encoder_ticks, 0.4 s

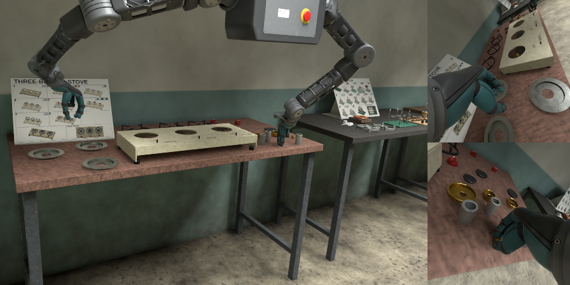R joints -26 59 -41 107 -24 -56 116, 237 -386 15, 0 0 -100, 81 -58 0, 7, tips 16 36 124, 24 58 125, 7 58 125, -10 41 64. L joints 44 70 -72 60 133 -60 -100, 464 537 178, -1 0 -100, -42 91 0, 27, tips 15 -26 125, 24 -68 125, 6 -68 125, -10 -40 66. Torso joints 588. Base. Camera -932 943 490, 76 -59 -27, -60 -80 6
1752,2722,1578,3265,1779,1415,3367,7,16,36,124,24,58,125,7,58,125,-10,41,64,2544,2842,1233,2729,3560,1369,914,27,15,-26,125,24,-68,125,6,-68,125,-10,-40,66,588,0,0,2048

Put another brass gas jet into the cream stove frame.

1715,2797,1604,3364,1816,1372,3375,0,16,46,120,23,52,124,6,52,122,-10,41,59,2544,2842,1233,2729,3560,1369,914,27,15,-26,125,24,-68,125,6,-68,125,-10,-40,66,588,0,0,2048
